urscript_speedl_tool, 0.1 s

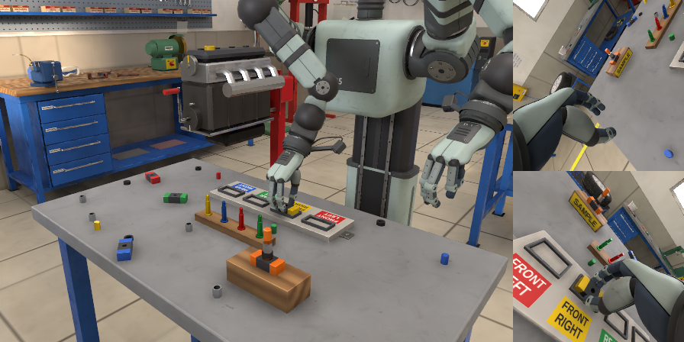R 62 378 835, 2 100 -2, -70 0 -71, 20, tips 13 22 104, 20 54 105, 5 55 105, -9 36 47. L 288 257 602, 0 100 1, 84 -1 55, 34, tips 13 -16 104, 20 -62 105, 5 -63 105, -9 -34 55. Base. Camera 411, 0 34 94, 100 0 0

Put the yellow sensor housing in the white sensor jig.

speedl(in_tool([0.000, 0.000, 0.000, 0.00, 0.00, 0.00]), a=5) # right
rq_move(184) # right
set_thumb([-0.001, -0.030, 0.004]) # right
set_index([0.004, 0.022, 0.004]) # right
set_middle([0.001, 0.017, 0.004]) # right
set_ring([0.000, 0.000, 0.000]) # right
speedl(in_tool([0.000, 0.000, 0.000, 0.00, 0.00, 0.00]), a=5) # left
rq_move(148) # left
set_thumb([0.000, 0.000, 0.000]) # left
set_index([0.000, 0.000, 0.000]) # left
set_middle([0.000, 0.000, 0.000]) # left
set_ring([0.000, 0.000, 0.000]) # left
set_base([0.000, 0.000, 0.00])
